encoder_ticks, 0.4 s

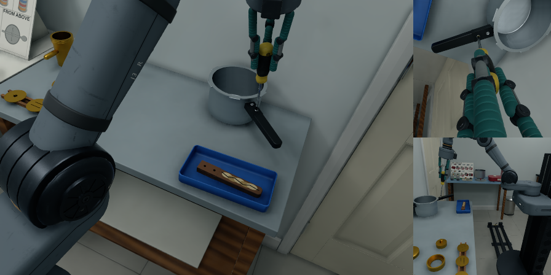R joints 5 11 32 59 -27 91 155, 680 -143 260, 21 -6 -98, 30 95 0, 31. Torso joints 718. Base. Camera 66 -242 592, 68 23 -69, 41 -91 10
2100,2175,2414,2721,1740,3081,3811,31,718,0,0,2048

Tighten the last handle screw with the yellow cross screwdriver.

2169,2085,2390,2760,1757,3046,3303,0,718,0,0,2048
